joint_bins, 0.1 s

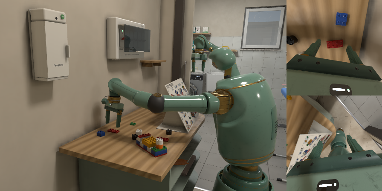R joints 166 50 -105 98 -112 152 19, 431 -273 1143, -1 0 -100, -49 -87 0, 77. L joints 107 50 -78 63 -145 125 48, 643 447 874, 2 10 -99, 98 -18 0, 84. Torso joints 156. Base. Camera -151 1340 1276, 54 -82 -20, -83 -56 2

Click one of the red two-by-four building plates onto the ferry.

128 128 128 128 128 128 128 179 125 126 133 125 129 130 144 194 128 128 128 128
